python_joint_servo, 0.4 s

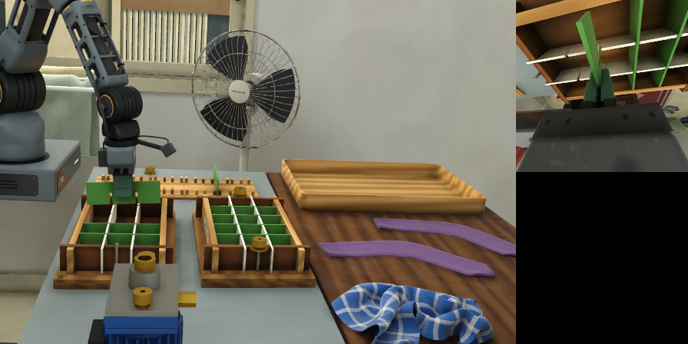R joints 40 22 123 4 33 -47, 354 -239 122, 5 1 -100, 7 -100 0, 3. Torso joints 502. Base. Camera 534 -1605 563, 8 96 -27, 100 -6 7
arm.servo_j([0.700, 0.377, 2.149, 0.065, 0.583, -0.821])
arm.gripper.move(0.003)
torso.move(0.502)
base.move(0.000, 0.000, 0.000)

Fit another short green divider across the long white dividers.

arm.servo_j([0.705, 0.413, 2.147, 0.067, 0.546, -0.822])
arm.gripper.move(0.000)
